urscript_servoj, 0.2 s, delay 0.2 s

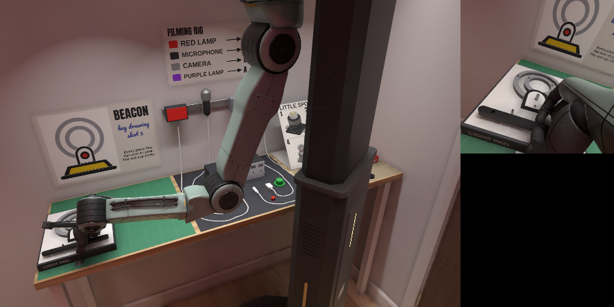R joints -58 15 86 -42 -87 99, 501 398 835, 25 22 -94, 79 -61 6, 0, tips 22 42 128, 25 70 130, 8 54 76, -13 52 68. Torso joints 678. Base. Camera -313 674 1493, 55 -70 -45, -80 -60 -3
servoj([-1.0086, 0.2557, 1.5086, -0.7357, -1.5131, 1.7208])
rq_move(255)
set_thumb([0.022, 0.042, 0.128])
set_index([0.025, 0.070, 0.130])
set_middle([0.008, 0.054, 0.076])
set_ring([-0.013, 0.052, 0.068])
set_torso([0.678])
set_base([0.000, 0.000, 0.0000])

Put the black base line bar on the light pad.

servoj([-1.0086, 0.2547, 1.4988, -0.7360, -1.5042, 1.7284])
set_thumb([0.023, 0.047, 0.126])
set_index([0.025, 0.065, 0.128])
set_middle([0.008, 0.053, 0.077])
